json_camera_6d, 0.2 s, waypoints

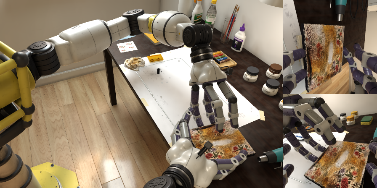R 246 156 837, 57 -31 76, 73 62 -30, 198, tips 29 -112 235, 29 112 235, -29 111 235, -29 -111 234. L 281 108 890, 20 98 -2, 19 -6 -98, 123, tips 29 74 235, 29 -74 235, -29 -74 235, -29 74 235. Camera 1551, -1 -74 -68
{"right": {"position": [0.246, 0.156, 0.837], "rotation": [0.372, -0.723, -0.582, 0.729, 0.616, -0.298], "gripper": 0.198, "thumb": [0.029, -0.112, 0.235], "index": [0.029, 0.112, 0.235], "middle": [-0.029, 0.111, 0.235], "ring": [-0.029, -0.111, 0.234]}, "left": {"position": [0.281, 0.108, 0.890], "rotation": [0.961, -0.195, 0.198, 0.191, -0.055, -0.980], "gripper": 0.123, "thumb": [0.029, 0.074, 0.235], "index": [0.029, -0.074, 0.235], "middle": [-0.029, -0.074, 0.235], "ring": [-0.029, 0.074, 0.235]}}

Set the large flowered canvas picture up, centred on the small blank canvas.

{"right": {"position": [0.245, 0.157, 0.842], "rotation": [0.374, -0.720, -0.584, 0.734, 0.615, -0.288], "gripper": 0.198, "thumb": [0.029, -0.112, 0.235], "index": [0.029, 0.112, 0.235], "middle": [-0.029, 0.105, 0.237], "ring": [-0.029, -0.111, 0.235]}, "left": {"position": [0.281, 0.112, 0.892], "rotation": [0.960, -0.196, 0.198, 0.189, -0.064, -0.980], "gripper": 0.121, "thumb": [0.029, 0.074, 0.235], "index": [0.029, -0.072, 0.235], "middle": [-0.029, -0.071, 0.235], "ring": [-0.029, 0.075, 0.235]}}
